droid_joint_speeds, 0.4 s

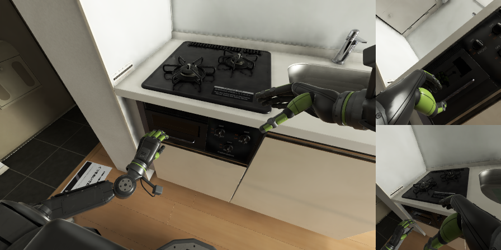R joints 57 41 -33 125 -110 74 -101, 434 -44 318, -9 76 -64, 99 11 -1, 96, tips 15 -12 123, 21 106 124, 4 106 125, -13 107 122, -28 104 102. L joints -11 52 -32 116 104 41 -66, 452 256 46, 82 -5 -57, -57 5 -82, 30, tips 15 -24 124, 21 -69 126, 4 -69 125, -12 -70 122, -27 -72 109. Torso joints 248. Camera 96 27 575, 66 23 -72, 33 -94 0

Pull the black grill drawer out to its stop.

[0.00, 0.00, 0.00, 0.00, 0.00, 0.00, 0.00, 0.00, 0.000, 0.000, 0.000, 0.000, 0.000, 0.000, 0.000, 0.000, 0.000, 0.000, 0.000, 0.000, 0.000, 0.000, 0.000, 0.12, -0.09, -0.04, -0.15, -0.03, -0.07, 0.03, 0.69, 0.000, 0.000, 0.000, 0.000, 0.000, 0.000, 0.000, 0.000, 0.000, 0.000, 0.000, 0.000, 0.000, 0.000, 0.000, 0.000]
